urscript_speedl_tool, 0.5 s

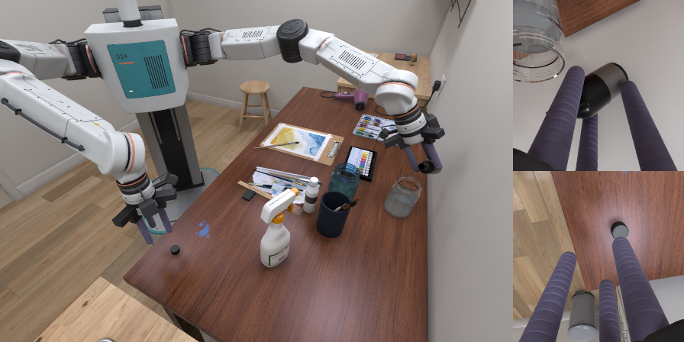R -273 535 393, 4 100 -6, 98 -3 18, 45. L 483 451 552, 55 80 -24, 57 -14 81, 45. Camera 614, -1 65 76, 100 2 0

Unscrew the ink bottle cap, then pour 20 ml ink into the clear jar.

speedl(in_tool([0.067, -0.109, -0.096, -0.26, -0.41, 0.18]), a=5) # right
rq_move(156) # right
speedl(in_tool([0.001, 0.001, 0.003, -0.01, -0.01, 0.01]), a=5) # left
rq_move(178) # left
